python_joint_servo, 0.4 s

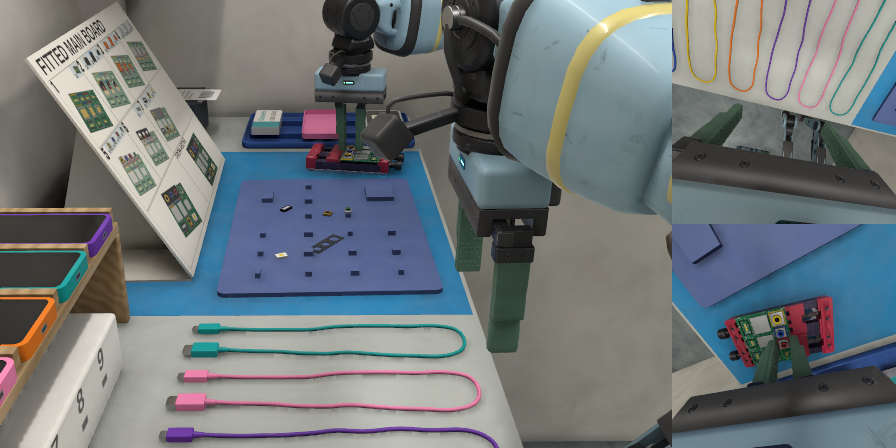R joints 108 76 -69 103 88 -98 -52, 468 -462 38, -1 0 -100, 98 -21 -1, 17. L joints 137 54 -83 124 109 -101 72, 404 226 142, 0 0 -100, 0 -100 0, 110. Torso joints 339. Base. Camera 537 722 426, -3 -91 -41, -100 4 0
right.servo_j([1.883, 1.326, -1.209, 1.792, 1.543, -1.717, -0.909])
right.gripper.move(0.017)
left.servo_j([2.388, 0.941, -1.442, 2.164, 1.896, -1.761, 1.265])
left.gripper.move(0.110)
torso.move(0.339)
base.move(0.000, 0.000, 0.000)

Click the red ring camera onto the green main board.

right.servo_j([1.964, 1.326, -1.258, 1.788, 1.568, -1.741, -0.907])
right.gripper.move(0.025)
left.servo_j([2.391, 0.939, -1.441, 2.163, 1.898, -1.763, 1.265])
torso.move(0.338)
